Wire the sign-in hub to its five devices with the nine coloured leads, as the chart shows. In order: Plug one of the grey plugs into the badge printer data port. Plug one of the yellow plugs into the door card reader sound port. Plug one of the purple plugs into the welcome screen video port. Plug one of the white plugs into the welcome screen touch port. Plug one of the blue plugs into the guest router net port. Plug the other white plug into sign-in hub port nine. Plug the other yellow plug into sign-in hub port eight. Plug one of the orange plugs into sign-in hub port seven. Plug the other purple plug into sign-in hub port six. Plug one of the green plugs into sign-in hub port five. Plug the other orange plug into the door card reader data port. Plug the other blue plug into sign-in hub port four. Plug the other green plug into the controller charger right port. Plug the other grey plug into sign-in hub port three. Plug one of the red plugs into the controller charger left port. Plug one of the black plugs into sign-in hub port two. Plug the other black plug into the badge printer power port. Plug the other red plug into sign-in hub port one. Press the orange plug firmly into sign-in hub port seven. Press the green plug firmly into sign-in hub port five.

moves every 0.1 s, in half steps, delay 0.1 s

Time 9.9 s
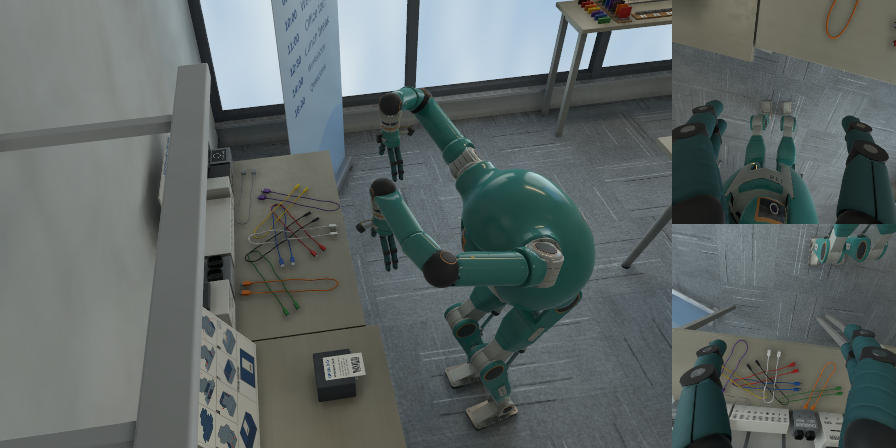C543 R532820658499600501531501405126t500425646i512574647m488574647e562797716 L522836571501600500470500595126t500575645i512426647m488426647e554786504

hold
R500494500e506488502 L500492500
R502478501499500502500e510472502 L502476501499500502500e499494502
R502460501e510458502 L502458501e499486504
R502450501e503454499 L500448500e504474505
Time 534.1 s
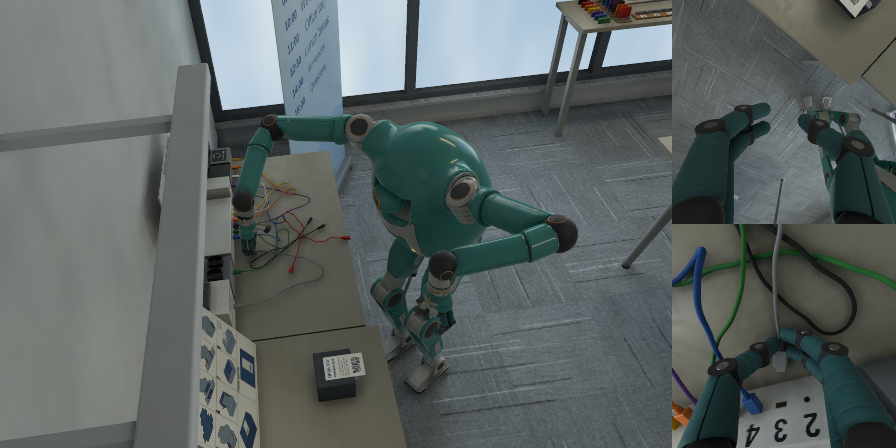C543 R407889626497600499485499401002t500487645i512504647m488510647e432804694 L551836502497600504438495578030t500524645i512477646m488477646e626771517

Rt500492500i500516500m500510500
Rt500492500m500509500
hold
Ri500504500
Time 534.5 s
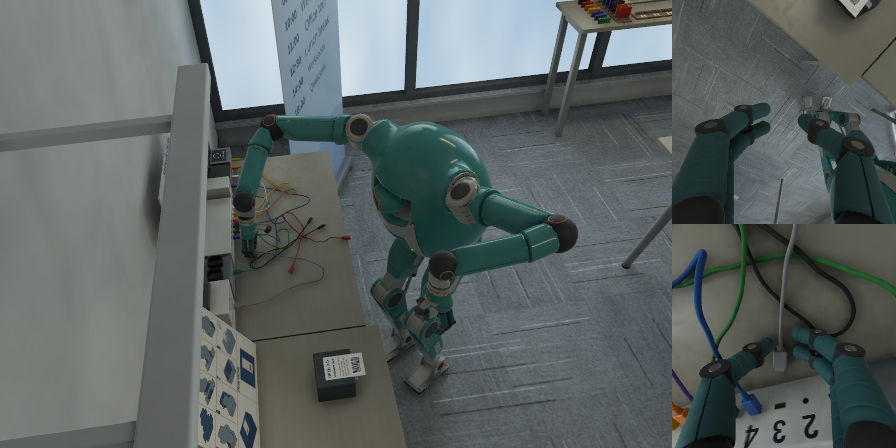C543 R408889626497600499486499401022t500480645i512518647m488519647e432804694 L551836502497600504438495578030t500524645i512477646m488477646e626771517

hold
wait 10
R492500504500498500500
R484500509498496499500
R480502511498494499500
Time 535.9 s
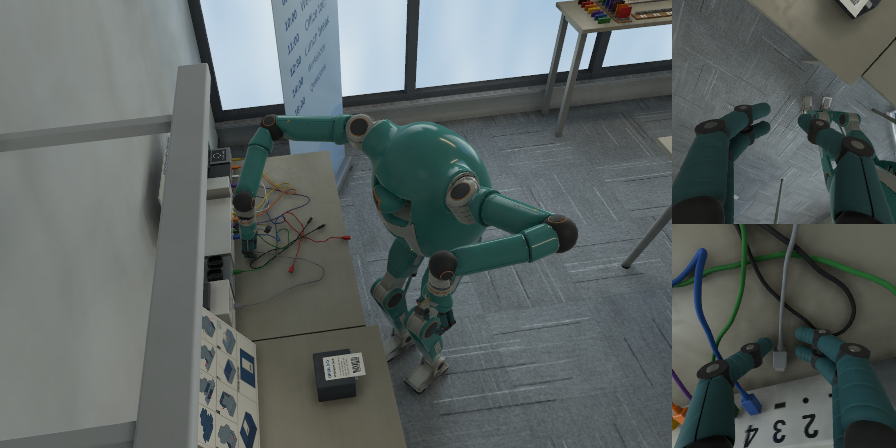C543 R407889626497600499487499401025t500478645i512520647m488520646e432804694 L551836502497600504438495578030t500524645i512477646m488477646e626771517

R481502506500494500500
R489504502
R496508499
hold
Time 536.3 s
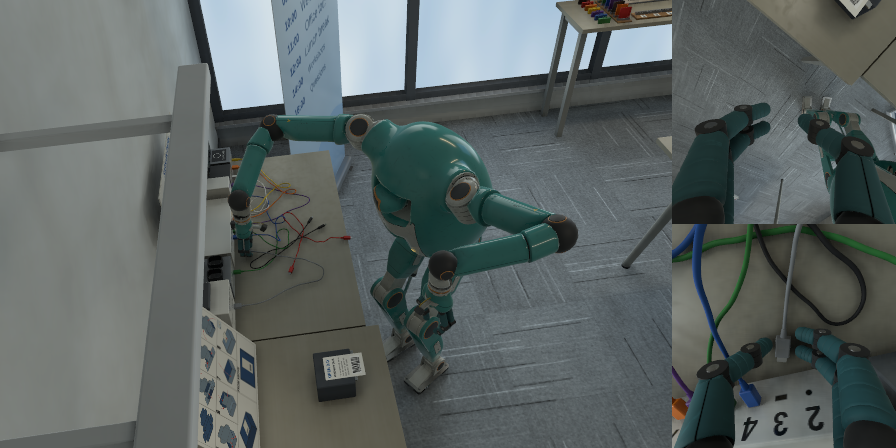C543 R403889628497600498490498401025t500478645i512520646m488520646e432804694 L551836502497600504438495578030t500524645i512477646m488477646e626771517

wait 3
Rm500502501
Rt500500501i500502502
hold
hold
Ri500503501
R501506503t500505500i500497501m500496500
Rt500506500i500495500m500495500
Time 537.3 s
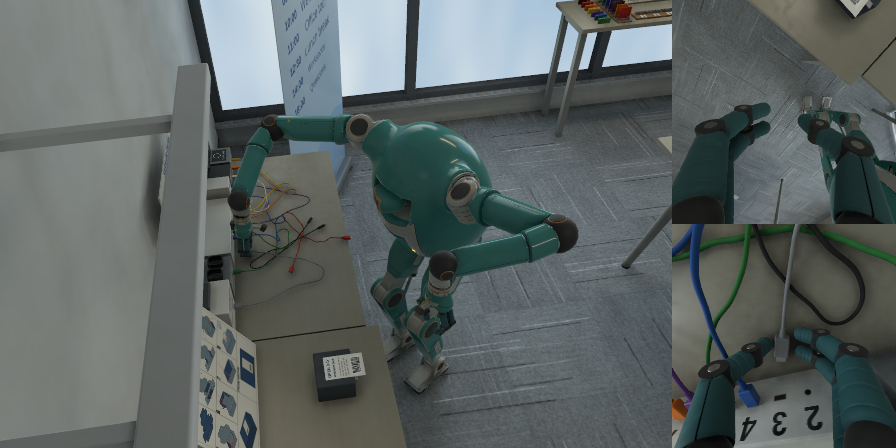C543 R403889627497600498490498401024t500478646i512519647m488520647e432804694 L552836502497600504438495578030t500524645i512477646m488477646e626771517

Rt500506500m500494500
Rt500506500i500494500m500494500
Rt500506500i500495500m500494500
Rt500501500i500495500m500499500
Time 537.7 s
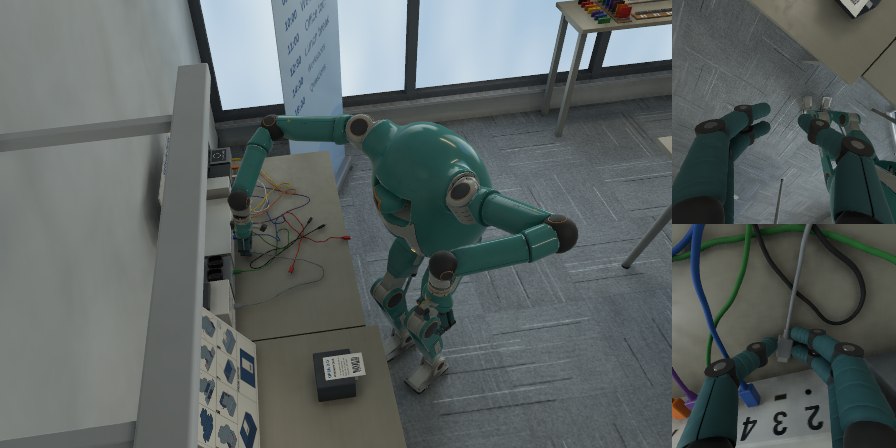C543 R403889628497600498490498401013t500484646i512515647m488515647e432804694 L551836502497600504438495578030t500524645i512477646m488477646e626771517

Rt500503499i500498499m500498499
Rt500507497i500497498m500495498
Rt500510496i500495498m500492497
Rt500512496i500493498m500491497
